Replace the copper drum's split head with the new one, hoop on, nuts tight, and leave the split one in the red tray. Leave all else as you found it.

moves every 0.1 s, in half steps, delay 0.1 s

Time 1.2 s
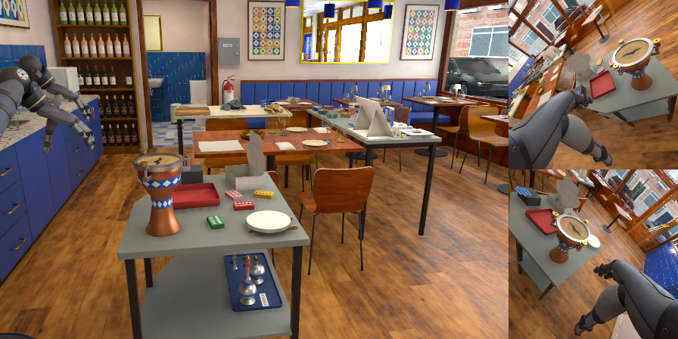C517 R365568522500600500589500545096t515488623i521606624m504606625r487607622l472604602e345558440 L327563610500600500411500454096t515512623i521394624m504394625r487393622l472396602e259534663

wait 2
Li501500500r500511501l500502501
Li502500500m501500500r500542494l502524507
Li502500500m502500500r502563467l506554496
Lr503551448l507561468
Lr502523457l505538455
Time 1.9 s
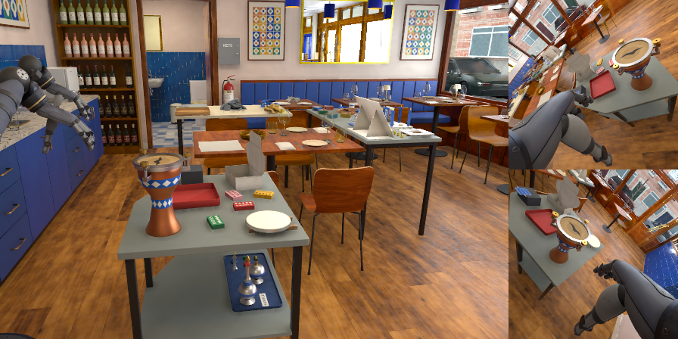C517 R365568522500600500589500545096t515488623i521606624m504606625r487607622l472604602e345558440 L327563610500600500411500454096t515512623i523395624m505394625r488438613l474424609e259534663

Ll501511465
Ll500500486
Lr500500498l500499494
Lr500500498
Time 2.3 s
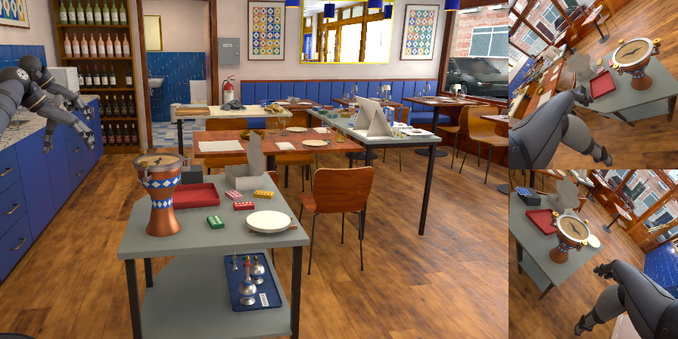C517 R365568522500600500589500545096t515488623i521606624m504606625r487607622l472604602e345558440 L327563610500600500411500454096t515512623i523394624m506394625r490461570l478462563e259534663

Ri501500500r500489501l500498501 Lr500500498
Ri502500500m501500500r500458494l502476507 Lr500500498
Ri502500500m502500500r502437467l506446496
Rm502500500r503450448l507439468 Lr500500498
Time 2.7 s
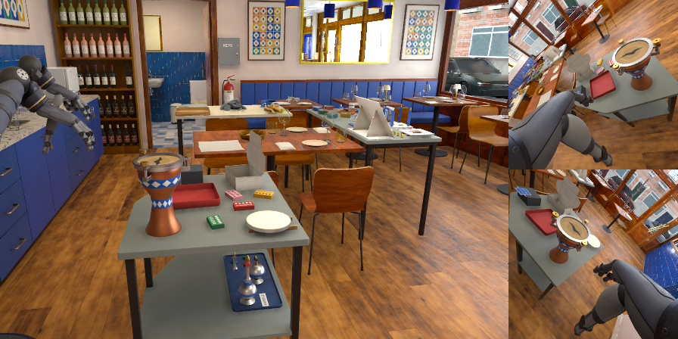C517 R365568522500600500589500545096t515488623i523605624m504606625r487577620l473589608e345558440 L327563610500600500411500454096t515512623i523394624m506394625r490461568l478461560e259534663

Rr502477457l505462455 Lr500499499
Rl501489465 Lr500499499
Rl500500486
Rr500500498l500501494
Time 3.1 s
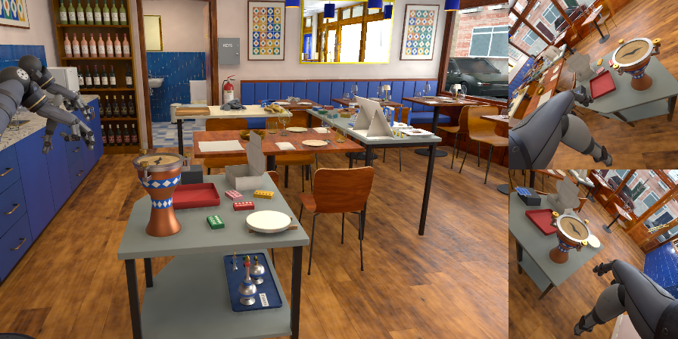C517 R365568522500600500589500545096t515488623i523606624m506606625r490539571l479538566e345558440 L327563610500600500411500454096t515512623i523394624m506394625r490460567l478461560e259534663

R500496500r500500498 L500496500
R500488500r500500498e500488500 L500488500e500488500
R500474500r500500498e499474499 L500474500e500474500
R500462500e499460499 L500462500e500462500
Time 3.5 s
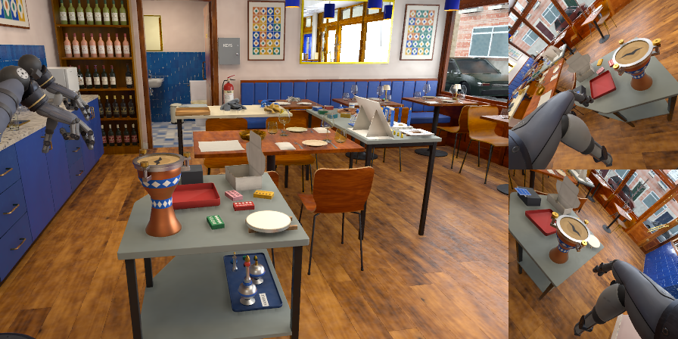C517 R365567522500600500589500545096t515488623i523606624m506606625r490539569l478539560e345557440 L327562610499600500411499454096t515512623i523394624m506394625r490460566l478461560e259533663

R497454500r500500498e501456501 L499454499e500456500
R499446499r500501499e504454504 L499446499e501452499
R500450500r500501499e504456504 L500450500e501454499
R500460500e501460501 L500460500e500460500
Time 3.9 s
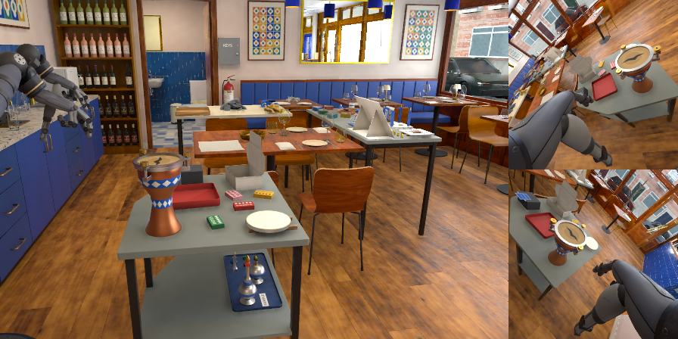C517 R365555522500600500589500545096t515488623i523606624m506606625r490540567l478539560e346545441 L327550610500600500411500454096t515512623i523394624m506394625r490460566l478461560e259522662

R500466500e500464500 L500466500e500466500
R500466500e500466500 L500466500e500466500
R500468500e499468499 L500468500e500468500
R500464500e500464500 L500464500e500464500
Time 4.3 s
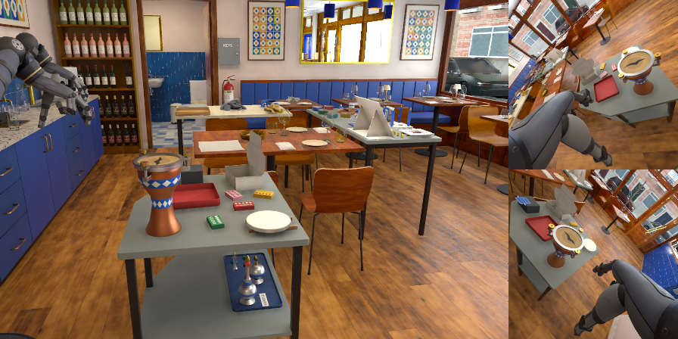C517 R365549522500600500589500545096t515488623i523606624m506606625r490540566l478539560e346540440 L327544610500600500411500454096t515512623i523394624m506394625r490460566l478461560e259516662

R500466500e499464499 L499466501e500466500
R500460500e500462500 L499460501e500462500
R499458501e500460500 L499458499e500458500
R499458501e500458500 L500458500e500456500
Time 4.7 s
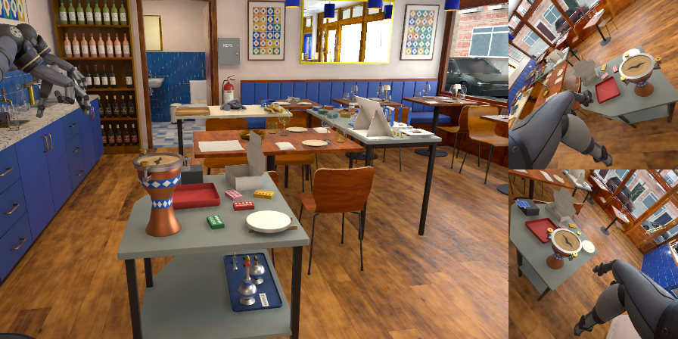C517 R365540522500600500589500545096t515488623i523606624m506606625r490540566l478539560e346529441 L327534610500600500411500454096t515512623i523394624m506394625r490460566l478461560e259506662

R499458499e499456499 L500458500e500456500
R499456499e499456499 L500456500e500456500
R500458500e499456499 L500458500e500456500
R500466500e496458496 L500466500e499460501
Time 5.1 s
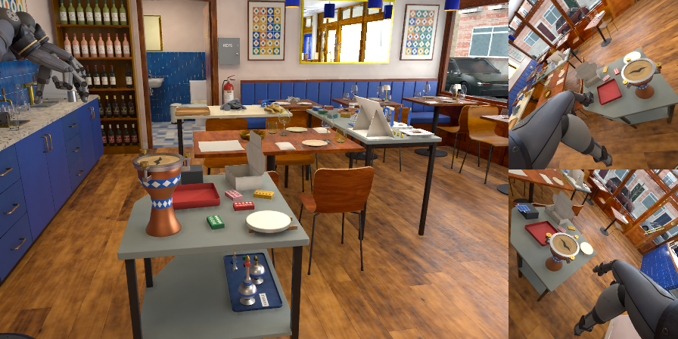C517 R365530522500600500589500545096t515488623i523606624m506606625r490540566l478539560e345520440 L327525610500600500411500454096t515512623i523394624m506394625r490460566l478461560e259496662

R500478500e496470496 L500478500e499472501
R500490500 L499490499
hold
hold
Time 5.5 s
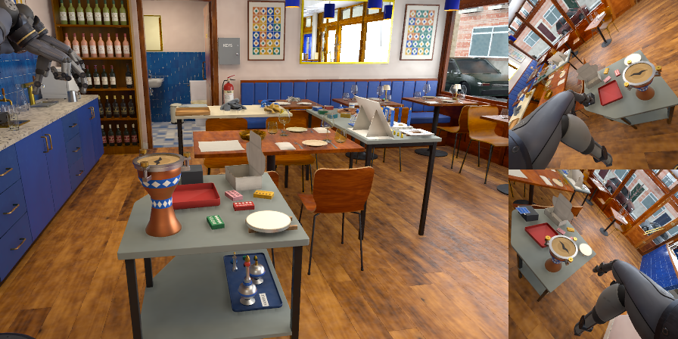C517 R365527522500600500589500545096t515488623i523606624m506606625r490540566l478539560e345516440 L327521610500600500411500454096t515512623i523394624m506394625r490460566l478461560e259493663

L501498501
hold
hold
B501500496
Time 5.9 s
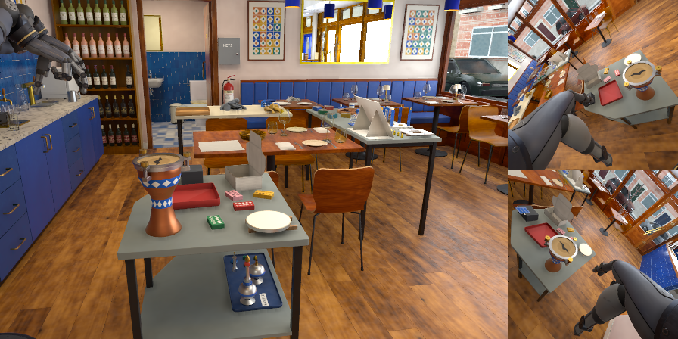C517 R365527522500600500589500545096t515488623i523606624m506606625r490540566l478539560e345516440 L327521610500600500411500454096t515512623i523394624m506394625r490460566l478461560e259493663

B502500489
B503500480
B504500472
R502500496 B505500464
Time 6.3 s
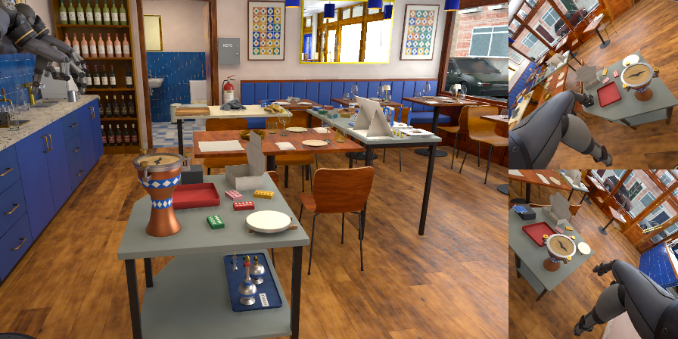C517 R365526518500600500591500542096t515488623i523606624m506606625r490540566l478539560e341516435 L331521607500600500409500458096t515512623i523394624m506394625r490460566l478461560e267493662

L502498496 B506500456
B507500449
B508500442
L501500499 B509499436
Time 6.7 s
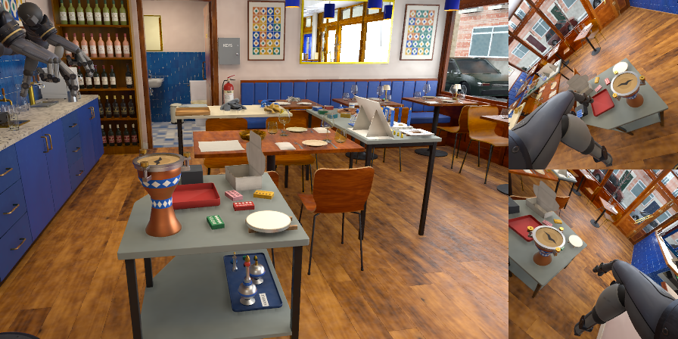C517 R365526501500600500596500529096t515488623i523606624m506606625r490540566l478539560e329516422 L343521594500600500404500471096t515512623i523394624m506394625r490460566l478461560e289493657

R500500497 B510499431
B511499427
B511499424
B511499421
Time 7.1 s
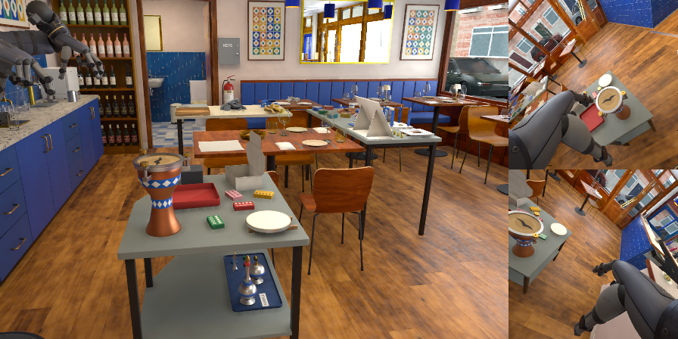C517 R362526480500600500599500511096t515488623i523606624m506606625r490540566l478539560e314516410 L357521575500600500401500489096t515512623i523394624m506394625r490460566l478461560e312493648

B512499419
B512499417
B512499416
B512499417
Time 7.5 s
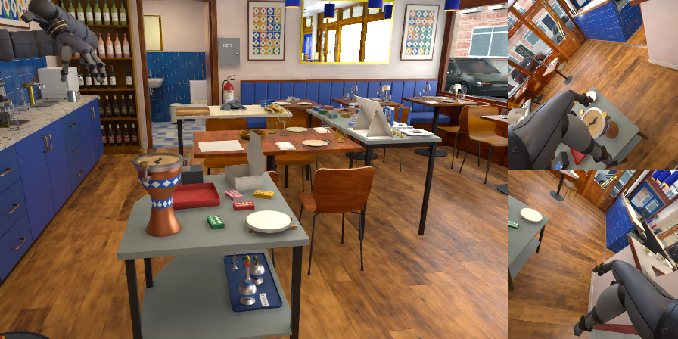C517 R349526450500600500599500484096t515488623i523606624m506606625r490540566l478539560e280516394 L371521543499600500401499516096t515512623i523394624m506394625r490460566l478461560e351493622

B512499419
B511499421
B511499424
B510499429
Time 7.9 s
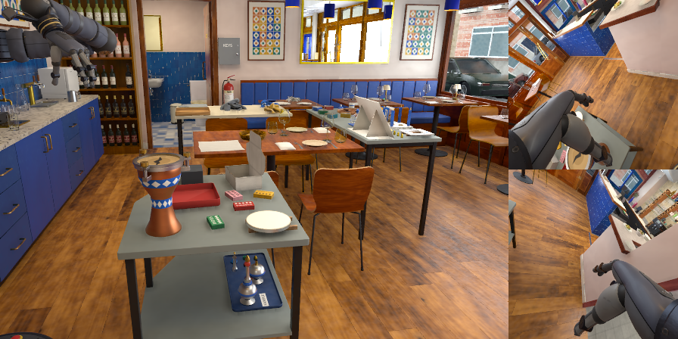C517 R332527427500600500592500460096t515488623i523606624m506606625r490540566l478539560e252516390 L375521512499600500408499539096t515512623i523394624m506394625r490460566l478461560e375493594

B510499434
B509499439
B508499445
B507499452
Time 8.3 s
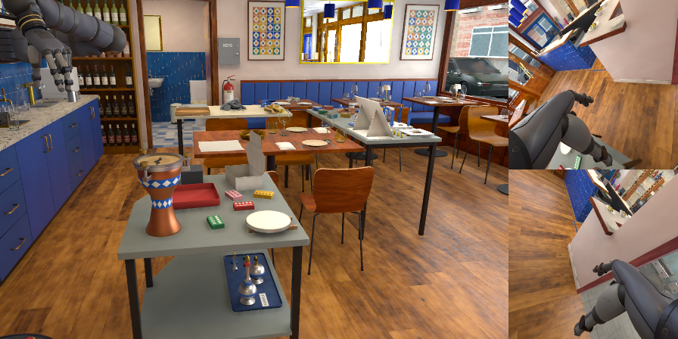C517 R314526412500600500582500443096t515488623i523606624m506606625r490540566l478539560e229516391 L373521487500600500418499557096t515512623i523394624m506394625r490460566l478461560e389493569

R500498503 B506499459
B504499466
B503499474
B503499483
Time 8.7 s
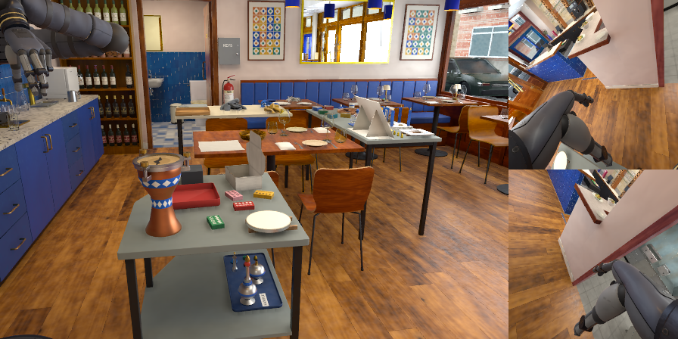C517 R302526405500600500575500434096t515488623i523606624m506606625r490540566l478539560e217516394 L370521472500600501425499566096t515512623i523394624m506394625r490460566l478461560e394493554

R503500503 L501500504 B502499491
B502499499
B508499504
B518500510
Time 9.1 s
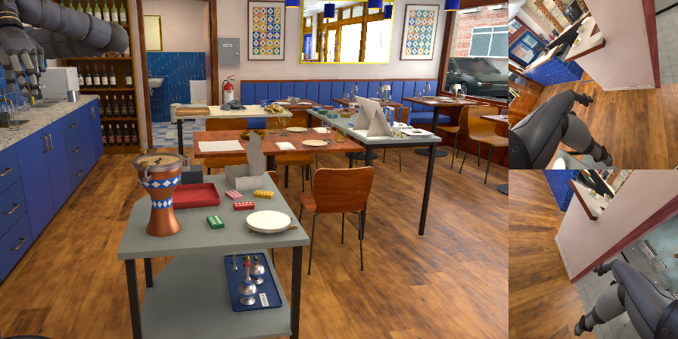C517 R300527403500600500574500432096t515488623i523606624m506606625r490540566l478539560e216516394 L369521469500600500426500568096t515512623i523394624m506394625r490460566l478461560e395493551

B527500516
L509504492 B535500523
R510504493 L512504495 B543501526
R509502498 L507502499 B550501531
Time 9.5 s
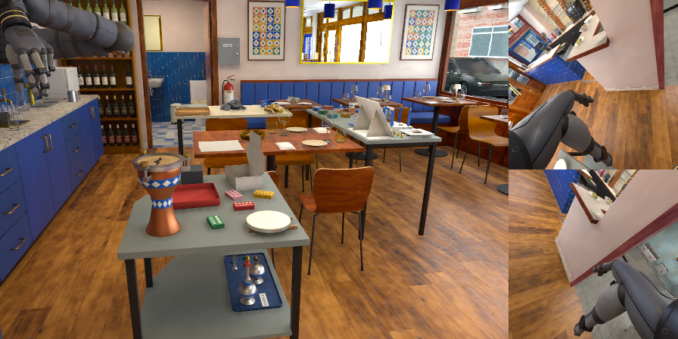C517 R314526397500600500576500435096t515488623i523606624m506606625r490540566l478539560e234516381 L380521465500600500424500565096t515512623i523394624m506394625r490460566l478461560e405493548

B556502532
B560502534
B564503536
B567503537
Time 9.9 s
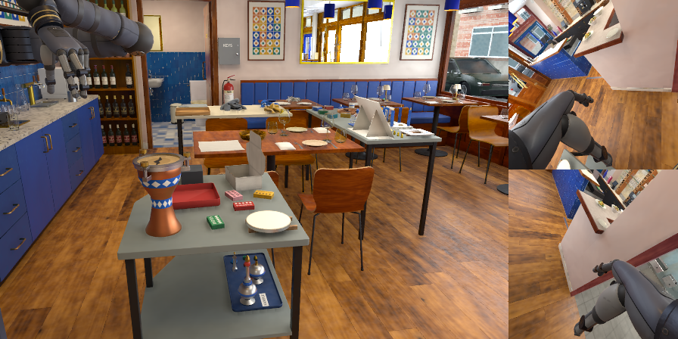C517 R344526386500600500582500442096t515488623i523606624m506606625r490540566l478539560e267516363 L404521460500600500418500558096t515512623i523394624m506394625r490460566l478461560e422493545

B570503537
B570503535
B569503535
B567503534
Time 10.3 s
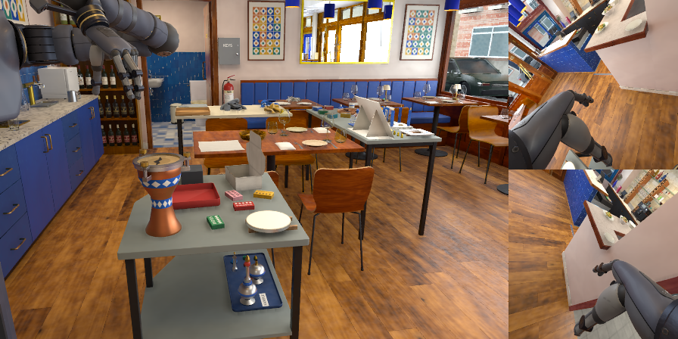C517 R382527376500600500587500451096t515488623i523606624m506606625r490540566l478539560e308516345 L433521457500600500412499548096t515512623i523394624m506394625r490460566l478461560e441493543

B564503532
B560503529
R497498503 B555502525
B549502521
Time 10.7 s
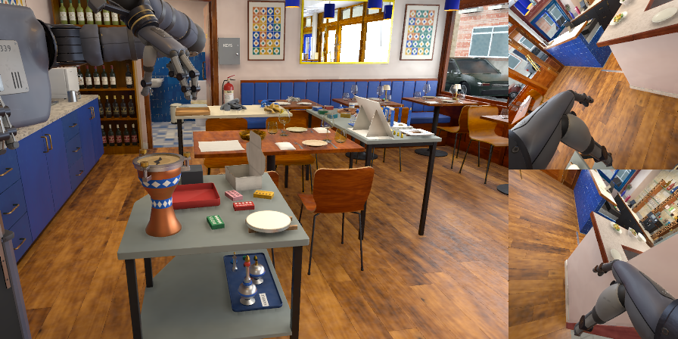C517 R417527372500600500592500460096t515488623i523606624m506606625r490540566l478539560e344516333 L460521457499600500408499539096t515512623i523394624m506394625r490460566l478461560e459493543

B541502519
B533501516
R491496502 B525501510
B517501506
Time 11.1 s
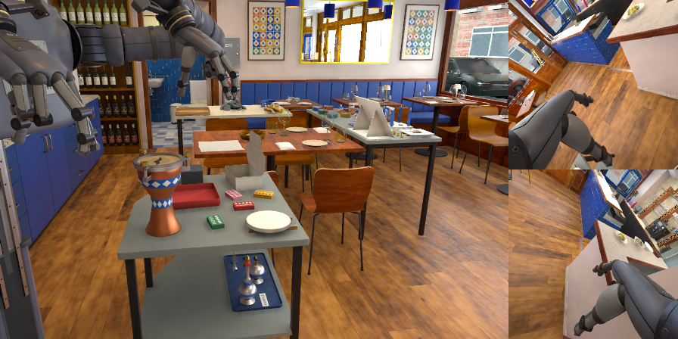C517 R439527370499600500594500466096t515488623i523606624m506606625r490540566l478539560e365516328 L477521457499600500406499534096t515512623i523394624m506394625r490460566l478461560e469493543

B508501504
L494498500 B503501502
B504501503
B508501506
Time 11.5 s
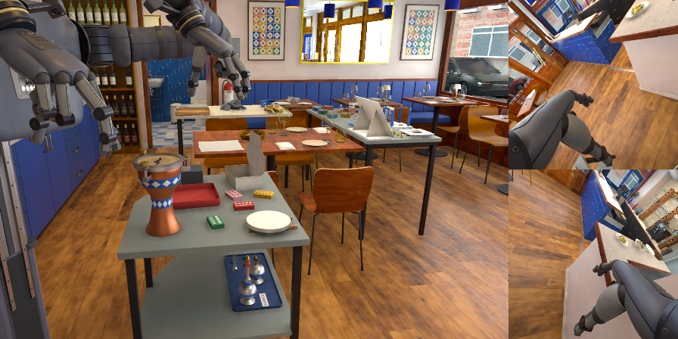C517 R442526369500600500594500466096t515488623i523606624m506606625r490540566l478539560e369516327 L480521457500600500406499533096t515512623i523394624m506394625r490460566l478461560e471493543

B512501508
B516501509
B521501510
B525501511
